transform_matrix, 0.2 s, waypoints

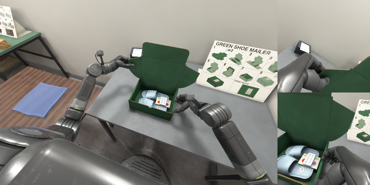R 438 -51 102, 0 52 -86, 100 -4 -3, 56, tips 17 11 124, 23 82 125, 4 82 125, -13 83 122, -27 85 109. L 564 254 208, 33 -91 -26, -94 -35 0, 0, tips 15 -35 124, 20 -50 124, 3 -51 126, -13 -51 122, -28 -53 110. Base. Head 20 51. Camera 70 28 625, 57 22 -79, 35 -94 -1
right matrix: 0.045 0.999 -0.005 0.438 0.855 -0.036 0.518 -0.051 0.517 -0.028 -0.856 0.102; gripper: 0.056; thumb: 0.017 0.011 0.124; index: 0.023 0.082 0.125; middle: 0.004 0.082 0.125; ring: -0.013 0.083 0.122; little: -0.027 0.085 0.109
left matrix: 0.087 -0.938 0.335 0.564 -0.245 -0.346 -0.906 0.254 0.966 -0.004 -0.260 0.208; gripper: 0.000; thumb: 0.015 -0.035 0.124; index: 0.020 -0.050 0.124; middle: 0.003 -0.051 0.126; ring: -0.013 -0.051 0.122; little: -0.028 -0.053 0.110
base: 0.000 0.000 0.000
head: 0.358 0.888

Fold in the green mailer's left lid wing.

right matrix: 0.073 0.997 -0.025 0.435 0.863 -0.051 0.502 -0.053 0.499 -0.058 -0.864 0.084; gripper: 0.057; thumb: 0.012 0.012 0.125; index: 0.015 0.087 0.126; ring: -0.013 0.083 0.121
left matrix: 0.146 -0.825 0.545 0.537 -0.205 -0.565 -0.799 0.241 0.968 0.005 -0.252 0.209; thumb: 0.016 -0.043 0.122; index: 0.020 -0.047 0.123; middle: 0.004 -0.051 0.125; ring: -0.012 -0.048 0.120; little: -0.027 -0.051 0.109
head: 0.360 0.886
